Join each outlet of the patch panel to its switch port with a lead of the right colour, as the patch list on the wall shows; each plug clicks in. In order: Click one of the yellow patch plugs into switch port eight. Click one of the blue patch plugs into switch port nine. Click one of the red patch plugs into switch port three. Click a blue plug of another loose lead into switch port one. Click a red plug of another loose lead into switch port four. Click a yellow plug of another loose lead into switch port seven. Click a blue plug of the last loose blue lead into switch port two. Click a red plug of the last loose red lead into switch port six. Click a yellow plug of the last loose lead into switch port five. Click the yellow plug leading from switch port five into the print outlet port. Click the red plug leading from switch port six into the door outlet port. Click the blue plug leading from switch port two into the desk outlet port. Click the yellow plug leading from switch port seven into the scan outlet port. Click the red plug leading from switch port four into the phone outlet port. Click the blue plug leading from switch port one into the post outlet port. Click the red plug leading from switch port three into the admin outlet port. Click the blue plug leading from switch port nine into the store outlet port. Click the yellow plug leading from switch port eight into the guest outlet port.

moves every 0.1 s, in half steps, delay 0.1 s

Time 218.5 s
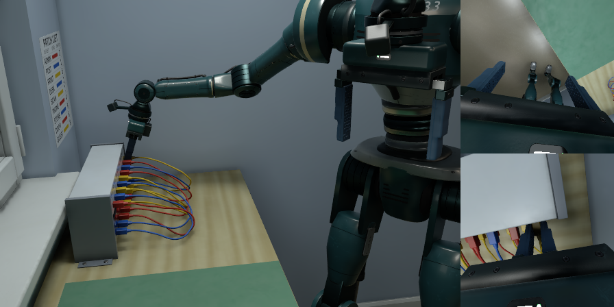C519 R416619596465594496487500599014e511564598 L547548392500600500427500569110e622505396

hold
R502500501500500500500
hold
R508484501
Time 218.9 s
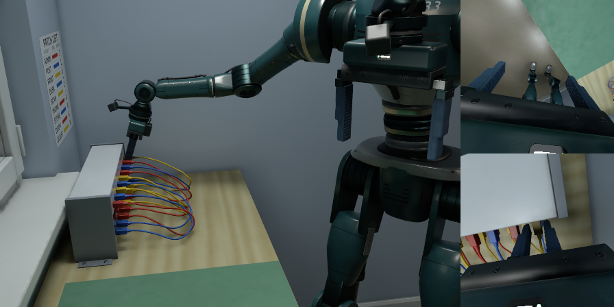C519 R416619596465594495487500599024e511564598 L547548392500600500427500569110e622505396

R523454502
R547438498
R574442490
R591450483
